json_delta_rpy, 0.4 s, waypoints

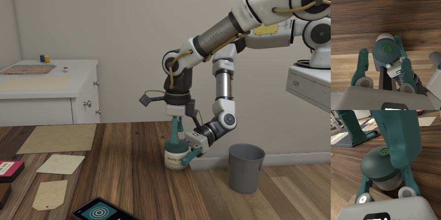R 537 -19 29, 83 48 -27, 50 -86 0, 61. L 539 -18 94, 0 0 -100, -32 -95 0, 72. Camera 658 674 409, -12 -94 -33, -99 12 1

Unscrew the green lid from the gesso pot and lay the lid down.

{"right": {"position": {"x": -0.1, "y": 0.1, "z": -0.8}, "rotation": {"roll": -0.1, "pitch": 0.0, "yaw": -0.1}, "grip": 0.72}, "left": {"position": {"x": 0.2, "y": -0.6, "z": -28.7}, "rotation": {"roll": 0.0, "pitch": -0.2, "yaw": -1.3}, "grip": 0.44}}
